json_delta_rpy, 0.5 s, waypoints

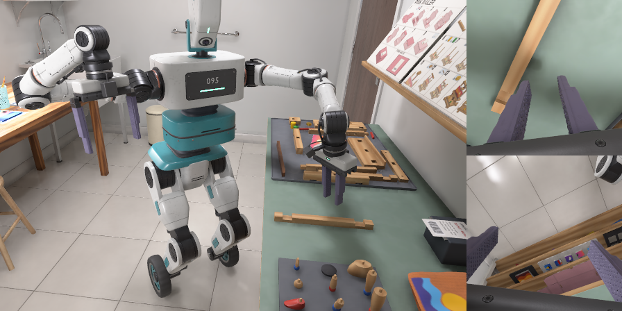R 313 -394 1024, 14 3 -99, -26 97 0, 128. L 605 175 827, 1 19 -98, -100 5 0, 38. Base. Camera 1152 -564 1379, -75 49 -44, 54 84 3

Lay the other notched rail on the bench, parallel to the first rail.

{"right": {"position": {"x": 0.0, "y": 0.1, "z": 0.0}}, "left": {"position": {"x": 11.0, "y": 72.0, "z": 6.8}, "rotation": {"roll": -7.2, "pitch": 0.5, "yaw": 34.0}, "grip": 0.28}}
